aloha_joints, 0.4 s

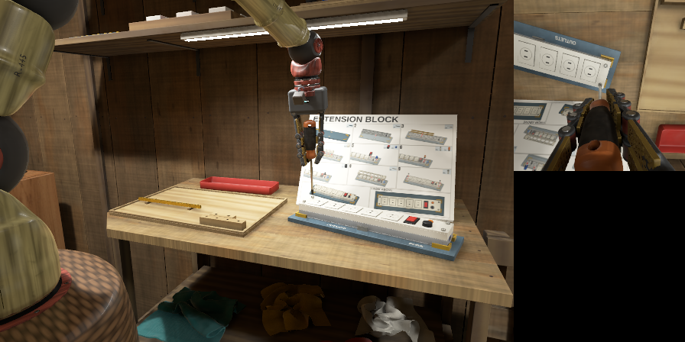R joints 4 24 22 70 0 56 -24, 737 -46 967, 11 -1 -99, -34 94 -5, 27. Torso joints 140. Base. Camera -48 -530 1130, 74 64 -21, 65 -76 -2
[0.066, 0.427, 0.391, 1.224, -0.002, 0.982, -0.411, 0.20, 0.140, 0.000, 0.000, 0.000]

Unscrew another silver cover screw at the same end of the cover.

[0.069, 0.427, 0.391, 1.225, -0.002, 0.984, 0.249, 0.00, 0.140, 0.000, 0.000, 0.000]
